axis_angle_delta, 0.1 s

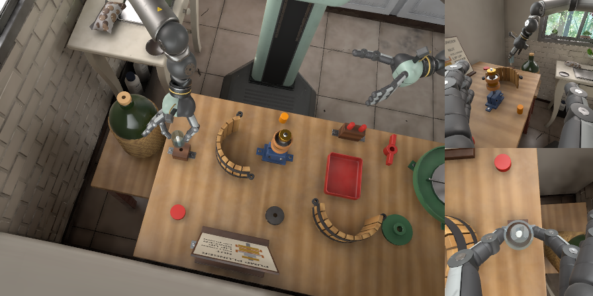R 587 -308 132, 52 0 -85, 0 -100 0, 33, tips 0 -27 144, 23 93 137, 0 24 146, -23 93 137. L 364 185 281, 33 -94 -7, -94 -33 -3, 126, tips 0 76 145, 23 -74 147, 0 -74 147, -23 -74 147. Camera 950 -135 1089, -34 -3 -94, -19 98 3

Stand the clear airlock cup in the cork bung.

right position: -2.2 -2.6 2.0; rotation: -0.23 0.96 -0.19 0.1; gripper: 1.8; thumb: 0.0 1.9 -0.7; index: 0.0 -0.7 0.4; middle: 0.0 -2.8 -1.1; ring: 0.0 -0.7 0.4
left position: 0.0 0.0 0.0; rotation: 0.50 -0.87 -0.04 0.1
